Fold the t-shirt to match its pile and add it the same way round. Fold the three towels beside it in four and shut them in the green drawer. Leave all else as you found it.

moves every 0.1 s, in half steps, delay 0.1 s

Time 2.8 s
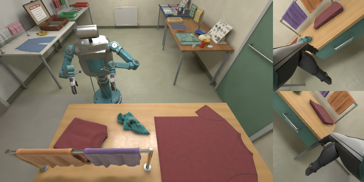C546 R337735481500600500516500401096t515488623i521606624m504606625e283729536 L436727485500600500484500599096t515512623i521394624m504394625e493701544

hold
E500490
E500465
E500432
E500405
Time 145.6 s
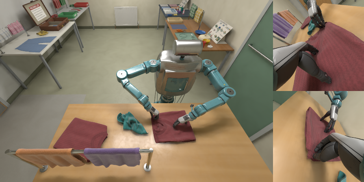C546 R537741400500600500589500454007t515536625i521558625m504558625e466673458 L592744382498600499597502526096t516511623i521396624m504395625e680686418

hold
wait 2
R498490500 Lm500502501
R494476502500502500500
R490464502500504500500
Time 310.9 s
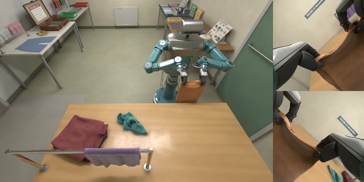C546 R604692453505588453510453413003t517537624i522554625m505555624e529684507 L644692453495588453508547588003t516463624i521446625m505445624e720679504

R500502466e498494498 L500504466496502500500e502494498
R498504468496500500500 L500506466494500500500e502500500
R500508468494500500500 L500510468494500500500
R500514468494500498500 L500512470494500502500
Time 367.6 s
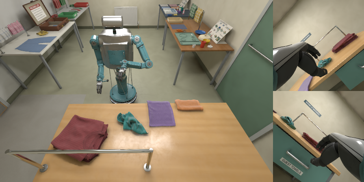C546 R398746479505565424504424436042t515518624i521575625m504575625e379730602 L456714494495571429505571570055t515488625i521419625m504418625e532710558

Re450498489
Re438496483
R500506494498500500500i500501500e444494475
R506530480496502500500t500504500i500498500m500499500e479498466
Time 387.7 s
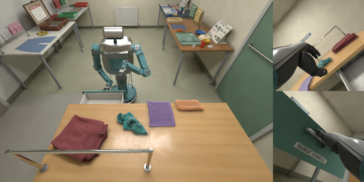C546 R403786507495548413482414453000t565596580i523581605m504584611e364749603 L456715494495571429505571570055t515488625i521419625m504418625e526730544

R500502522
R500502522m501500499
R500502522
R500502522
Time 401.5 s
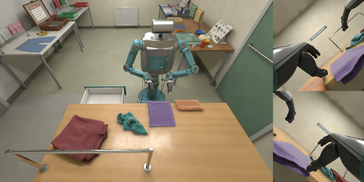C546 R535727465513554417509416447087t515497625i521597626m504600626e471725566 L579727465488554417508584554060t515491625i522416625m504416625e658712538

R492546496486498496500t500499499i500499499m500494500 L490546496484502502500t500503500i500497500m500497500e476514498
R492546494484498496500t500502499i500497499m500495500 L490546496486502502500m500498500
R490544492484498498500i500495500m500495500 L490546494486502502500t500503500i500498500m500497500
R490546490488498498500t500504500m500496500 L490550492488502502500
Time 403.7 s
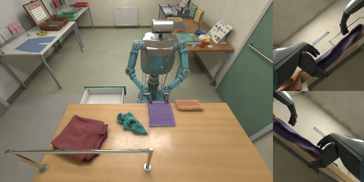C546 R532751448517534408506406466068t515506624i521588625m504589625e479725547 L572751448484534407506594534069t515495625i521411625m504411625e635719531

R500492502t500504500i500495500 L500494502t500499500i500502500
R500492502t500504500i500495500m500495500 L500492504t500494500i500504500m500505500
R498494502t500502500i500496500m500495500 L500492504i500504500m500505500
R498494504i500495500m500495500 L500494502t500494500i500507500m500507500
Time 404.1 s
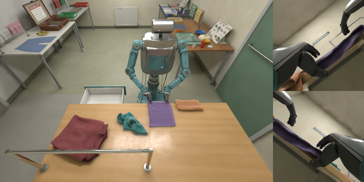C546 R532749448517534408506406467056t515512625i521583625m504584625e478725548 L573749449484534407506594534063t515492625i521414625m504414625e636719532

R500494504t500503500i500495500m500495500 L502494502t500491500
R500494502t500504500i500495500m500495500 L502492502t500494500i500506500m500507500
R500492502i500495500m500495500 L500492502t500491500i500505500
R500492502t500506500i500495500m500493500 L500494502t500495500i500507500m500507500
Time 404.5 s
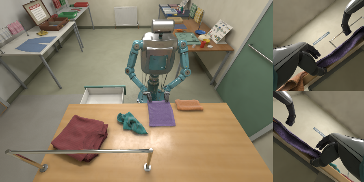C546 R532748449517534408506406466047t516516625i521577625m504578625e477725549 L573748449484534407506594534048t515484625i521421626m504421625e637718532

R500494502t500509500i500495500 L500494502t500495500m500505500
R500496502t500506500i500495500m500493500 Lt500494500i500507500m500507500
R500498502t500504500i500495500m500495500 L500498502t500496500i500505500
R498498502t500504500i500495500m500495500 Lt500494500i500507500m500507500
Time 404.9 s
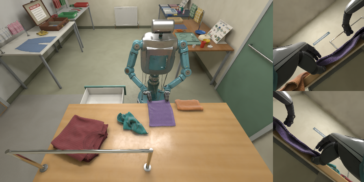C546 R532747450517534408506406466032t516523625i521570625m504571625e476725550 L573747450484534407506594534034t515478625i521428626m504428625e638718532

R498500502t499505500i500495500m500495500 L500500502t500495500i500506500
R500500502t499505500i500495500m500495500 L500500502t500495500i501506500m500505500
Rt500505500i500495500m500495500 Lt500495500i501506500m500506500
R500500502t500505500i500495500m500495500 L502500502t500495500
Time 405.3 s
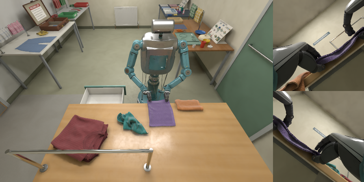C546 R532747450517534408506406466022t515528625i521564625m505565626e476725550 L573747450484534407506594534021t515472625i521436626m504435625e638718532

Ri500498500m500498500 Lt500496499i500503499m500501499
Rt500508498i500495499m500497499 Lt501489497i499508498m500504499
Rt501513496i500492497m500495498 Lt501483494i499511496m500506497
Ri500492497 Lt501487495i499509497m500505498
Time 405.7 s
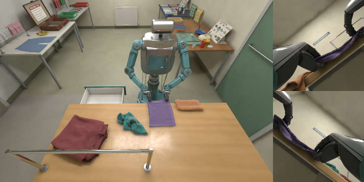C546 R532747450517534408506406467012t515533624i521560625m505561625e476725550 L573747451484534407506594534011t516466624i521441625m504439625e639718532

Rt501507498i500495499m500497499 Lt500492497i500506498m500502499
Rt500504498i499497499 Lt500494498i500505498
Rt500504499 Lt500495499i500504499
Ri499496499 Lt500494498i499505498
Rt501511497i500492498m500496499 Lt501487496i499509497m501503499
Rt502515494i500490496m500494498 Lt501485495i499511496m501504499
Rt502516494i500489496
Rm500494498 Lm500504499
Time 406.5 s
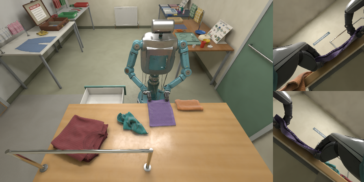C546 R532747450517534407506406467003t516538623i522556625m504557625e476725550 L573747451484534407506594534003t516461623i520444625m504443624e639718532

Lt501485494i499512496m500505498
hold
Rt502516494m500494497
Ri498489496 Lt502484494
hold
Li500512495m500505498
L500498500
R500492498502500500500 L500492498502498500500
R500482496506500500500t502517494 L500482496504498500500e512492492
R498470492508502502500 L500470494506500498500
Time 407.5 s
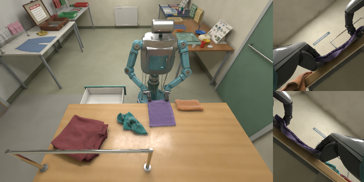C546 R532746450517534408506406466003t515538623i520555625m504557625e475725550 L573746450485535407506594534003t516462623i521444625m504444624e639718532

R498462492508502502500 L500462492508500498500
R498456490508502500500m500494498 L500456490510498500500
R498454490510502502500i500488495 L500452490510498500500
R500452492510502502500 L500450490510498498500
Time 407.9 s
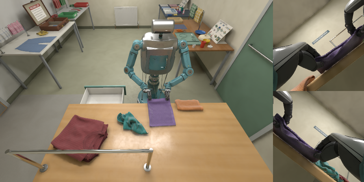C546 R531739448516540410507408460002t515539624i520556625m504557625e474725553 L573739449486540410506592540003t516462623i521444625m504444624e643716531

R500450494510500502500 L502452494510498498500
R498450496510500502500m501494497 L500450496510500498500
R500448498510502502500 L500450496510500498500e516482486
R500450498510502500500t502518493 L500450498512498498500e512480484
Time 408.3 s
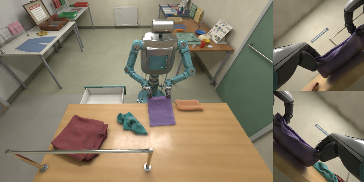C546 R531727447514548414508413452002t515538624i521555625m504556625e475726556 L573727447487548413507588548003t516462623i521444625m504444624e648712529

R500450496510502500500 L500450498512498498500e508484484
R500450498512502502500 L500450498510498500500e506484484
R500452498512502504500 L500450498510498500500
R500450498512502502500 L500448498512498498500
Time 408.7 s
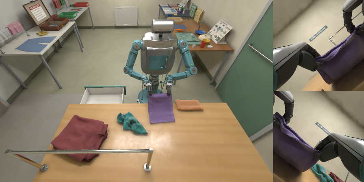C546 R531716447512555418508417445002t515538624i521555625m504556625e471723549 L573716447489555418507583555003t516462623i521444625m504445624e650708525

R500450498512502502500 L500450498512498498500
R502452498512500502500 L500450498510498498500
R500452498512500502500 L500452498510498498500
R500450498512502502500m500494498 L500450498512498498500e496476472
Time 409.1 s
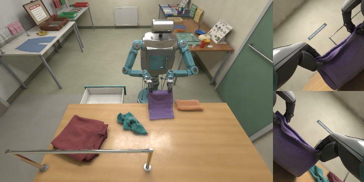C546 R531706446511563423509422438002t515538624i521555625m504556624e469719540 L573706447491562422507578562003t516462623i521444625m504445624e649705521

R500450498512502502500 L500450498512498498500e496472468
R500448502512502502500 L500448500514498500500e492472470
R500444504514502500500 L500444504514500500500e490472470
R500440508516502500500 L500440510514500498500e486468468
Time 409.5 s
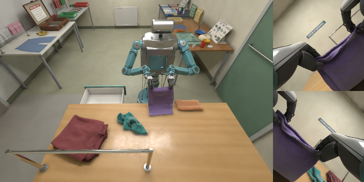C546 R531695447509570429509428431002t515538624i521555625m504555625e471714530 L573695447492570429507572569003t516462624i521445625m504445624e648699514

R500440512516500502500 L500440512516498498500e482466466
R500442514514500502500 L500442514516498498500
R500448518514502502500 L498448518516498498500
R500458520516502502500 L500460520514500498500
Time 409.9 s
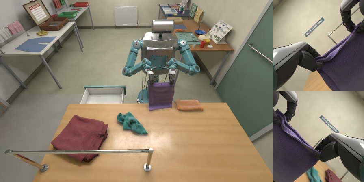C546 R531684449508576436509436424002t515538624i521555625m504555625e473710522 L573684450493577436508564576003t516462624i521445625m504445624e645693509

R500472522516500502500 L500472522514500498500
R500494528516500502500 L500494528516498498500
R500514530516502502500 L498512530518498498500
R500530514512502502500 L500530516512500498500
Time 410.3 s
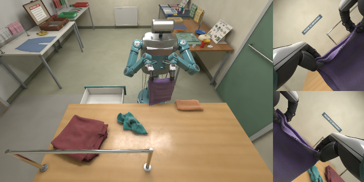C546 R531679455507583445510445417002t515538624i521555625m504555625e478705515 L573678455494583445508555583003t516462624i521445624m504445624e641690505

R500538496 L502540496506500500500
R500538478504500500500 L500540478
R500534470502500500500e486506512 L500532468e512506508
R498526462498500500500 L500524462
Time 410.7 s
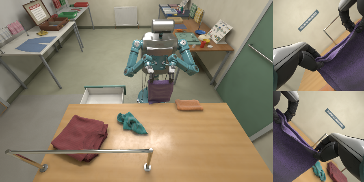C546 R531687454506587451509450414002t515538624i521555625m504555625e477708518 L573687454495587450508550586003t516463624i521445624m504445624e642693507

R498520458 L500518460498500500500
R500514454498500500500 L500514456496500500500
R500510452498500500500 L502512452
R500512452496500500500 L502512450498500500500
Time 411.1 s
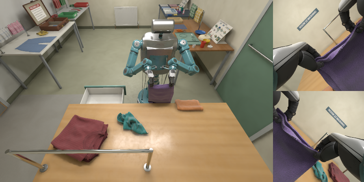C546 R531691445505586449509449414002t515538624i521555625m504555625e477707518 L573690445495586449508551586003t516463624i521445624m504445624e642693507

R500514452 L500512450496500500500
R500514454496500498500 L500514454
R500516456 L500518456e500496496
R500520458498500500500 L500520458498500500500
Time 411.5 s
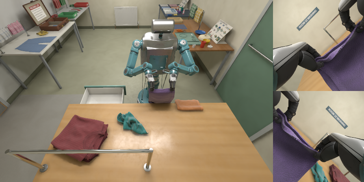C546 R531693436506585448509447415002t515538624i521555625m504555625e477707517 L573693436495585448508553585003t516462624i521445624m504445624e641693507

R500524458498500500500 L502522458496500500500
R500526458496500500500 L502524458
R500526460 L500526460498500502500
R498528460498500500500 L500528460498500502500
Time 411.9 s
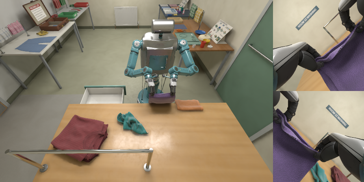C546 R532698426506584446509446416002t515538624i521555625m504555625e479707516 L573698426495584446508554584003t516462624i521445624m504445624e640693506

R498528462498500500500 L500528462
R500528464 L500530464498500500500
R500530464498500500500 L502530464
R500532464 L500532466498500500500
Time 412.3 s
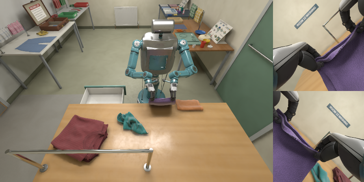C546 R532705417506584445509445417002t515538624i521555625m504555625e482706514 L573705417495584445508555583003t516462624i521445624m504445624e636694506

R500532466 L500532466
R500532468e508494492 L500534468e486498496
R500536468 L500534468
R500536470 L500536468
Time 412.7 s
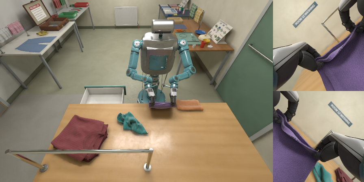C546 R532712409506583445509445417002t515538624i521555625m504555625e485705513 L573712410495583445508556583003t516462624i521445624m504445624e632694505

R500536472 L500536470
R498536474 L502536474
R500534476 L500532478
R500526482 L500526484
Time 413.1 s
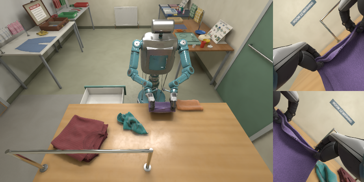C546 R532719404506583445509445417002t515538624i521555625m504555625e488705511 L573719404495583445508556583003t516462624i521445624m504445624e628695505

R500518488 L500518488
R500508494 L502510494
hold
hold
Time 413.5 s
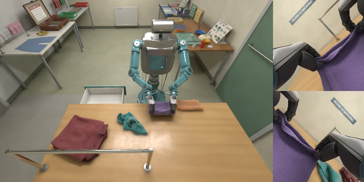C546 R532724401506583445509445417002t515538624i521555625m504555625e490704511 L574723401495583445508556583003t516462624i521445624m504445624e625695504

hold
hold
hold
R498500500
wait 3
R500498506 L500498506
R500494516498500500500 L500496514
R500492524 L500492524498502500500
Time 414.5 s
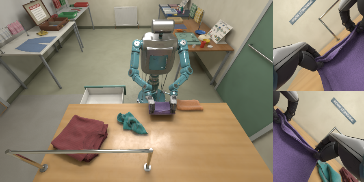C546 R532723402506583445509444417002t515538624i521555625m504555625e489705512 L574723402495583445508556583003t516462624i521445624m504445624e626696505

R500492530 L502492530
R500492534498500500500 L502492534498500500500
R498494538 L500492536498500500500e526510514
R498494540496500498500 L500492538496500502500e526512514
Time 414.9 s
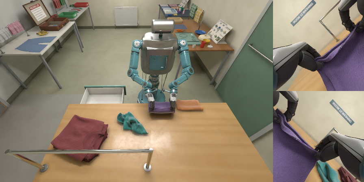C546 R532722409506582443509443418002t515538624i521555625m504555625e486709516 L574721409494582443508557582003t516462624i521445625m504445624e632699508

R500494540494500498500 L500496540494500502500e524518518
R500496540492500500500 L500498542492500500500
R500496540490500500500 L500496542492500500500
R500498542492500500500e484520534 L500498540492500500500
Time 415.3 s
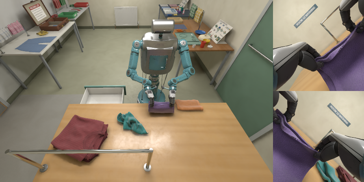C546 R531720417507579439509439421002t515538624i521555625m504555625e483715524 L573720418494579439508561579003t516462624i521445625m504445624e637703513

R500500542492500498500e486518534 L500500540492500502500
R500504540490500498500e490520538 L500504540492500502500
R500510540490500500500 L502508540490500500500
R500514538490500500500 L500514540490500500500
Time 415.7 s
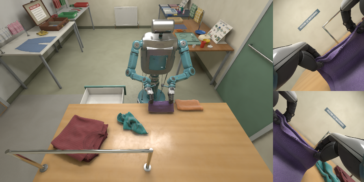C546 R531720426508575434508434426002t515538624i521555625m504555625e480719532 L573720426493575434507566575003t516462624i521445625m504445624e640707518

R500516538490500498500 L500518540490500502500
R500518538492500498500 L500518538490500500500
R500520536492500500500 L500520536490500500500
R500524534490500500500 L500522534490500502500e508516526
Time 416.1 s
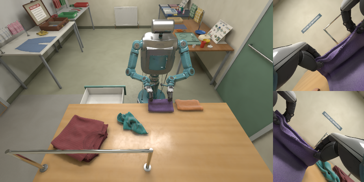C546 R531723433508571430508429430002t515538624i521555625m504556625e480723540 L573723434493571430507571570003t516462623i521445625m504445624e641712524

R500526532490502500500 L500526532492500502500
R500528530490502500500 L500528530492500500500
R500530528490500498500 L500530530490500500500
R498532528490500498500e518514550 L500532528490500502500
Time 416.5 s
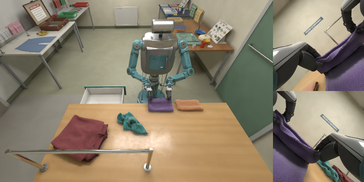C546 R531729441508564424507424436002t515538624i521555625m504556625e484728553 L573729441492565424507576564002t516462623i521444625m504445624e643716531

R498532528490500498500e514510544 L500532526490500502500
R498532528488500500500e512506542 L502532524488500500500
R500532526486500500500e506504534 L502532524486500502500
R500530524486498498500e494500522 L500532520486502502500
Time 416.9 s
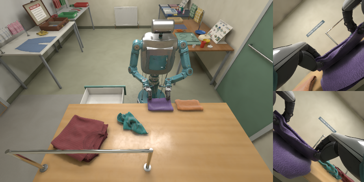C546 R531736447509558419506418442002t515538624i521555625m504556625e486729562 L573736447491558419506582558002t516462623i521444625m504445624e642719537

R500528520488498498500e482498510 L500530518488502500500
R500522516490498498500e482496502 L500522512490502500500
R500516512492498500500 L500516510494500502500
R500508506 L500508504496500502500
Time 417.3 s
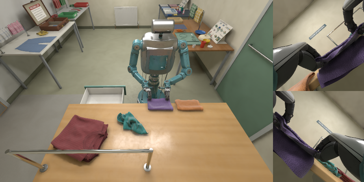C546 R531741451511551415506414450002t515539624i521555625m504556625e483729563 L573741450490551414506586550002t516462623i521444625m504445624e642721539

hold
hold
hold
hold
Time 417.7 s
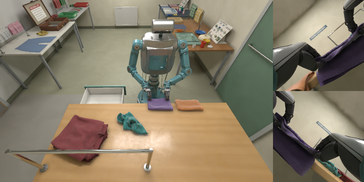C546 R531742451511550414507413450002t515539624i521555625m504556625e482728563 L573742450489550414505587549002t516461623i521444625m504444624e641721539

hold
hold
hold
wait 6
R502500502498500500500 L502500502
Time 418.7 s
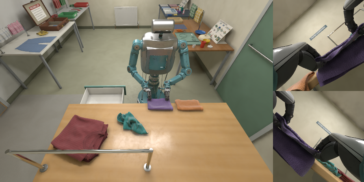C546 R531742451511550414507413450002t515539624i521555625m504556625e482728563 L573742450489550414505587549002t516461623i521444625m504444624e641721539

R504502506 L504502502
R506502508496500498500 L506502502
R506502510496500498500 L508502504498500500500
R508504510494500500500 L508500504
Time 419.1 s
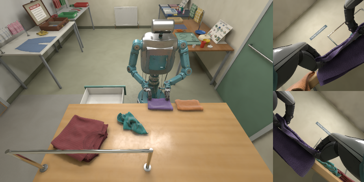C546 R532742452512548413506412452002t515539624i521555625m504556625e482728563 L574742451489549414505587549002t516461623i521444625m504444624e642721539

R508504512 L508500504498500498500
R508504510496500500500 L508500504496498498500
R506504510496500498500 L506502504
R506504508496500498500 L506502502
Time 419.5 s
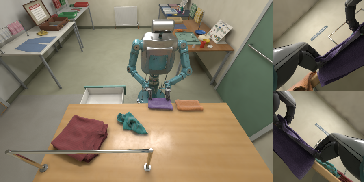C546 R534743455512545412506411455002t515539624i521555625m504556625e482728563 L576742452490548413506588547002t516461623i521444625m504444624e643721540

R504502506i499488495 L504502502
R502500502498500500500
hold
hold
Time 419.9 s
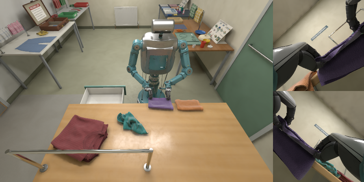C546 R535743456512543411505410457002t515539624i521556625m504556625e482728563 L576742452490548413506588547002t516461623i521444625m504444624e644721541

hold
Rt502516494
Rt501510496i499494497m500497498
R500500502t500499500i500502500m500503500
R500502504500498502500t500496501i500504500m500503500
R500502506t500489501i500509500m500509500
R500502506t500493501i500505501m500504500
R500502508500498500500t500491500i500507500m500507500
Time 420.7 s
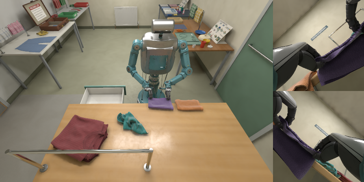C546 R535743456512544411506410457011t515535624i521560625m504560625e481728563 L576742452490548413506588547002t516461623i521444625m504444624e644721541

R500502510t500498500i500501500m500502500
R500504512498498500500t500494500i500506500m500506500
R500504514496498500500t500499500i500502500m500502500
R498504514496498498500t500494500i500507500m500507500
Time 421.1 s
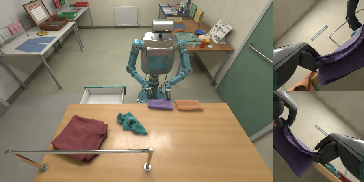C546 R535744459514543411507410458026t515526625i521567625m504567625e479728565 L576742452490548413506588547002t516461623i521444625m504444624e644721541

R498506514t500498500i500501500m500501500
R500508512496498500500t500493500i500506500m500506500
R498508512494498500500t500498500i500501500m500501500
R496508512494500498500t500493500i500507500m500507500
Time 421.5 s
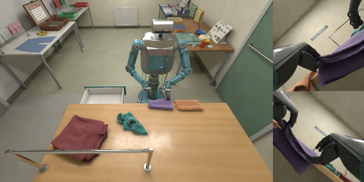C546 R534745462515541410507409460033t515523625i521571625m504571625e478727565 L576742452490548413506588547002t516461623i521444625m504444624e644721541

R496510512494500498500t500499500i500501500m500501500
R496512510494500500500t500493500i500507500m500506500
R496512510494498500500t500498500i500501500m500501500
R496512508494498500500t500493500i500507500m500507500
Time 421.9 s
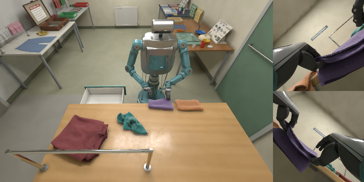C546 R534747464516536408506407465045t515517625i521577625m504577625e476727564 L576742452490548413506588547002t516461623i521444625m504444624e644721541

R498512508494498498500t500499500i500501500m500501500
R498512504494500498500t500494500i500506500m500506500
R498510498t500498500i500501500m500501500
R502512490496500500500t500493500i500507500m500507500
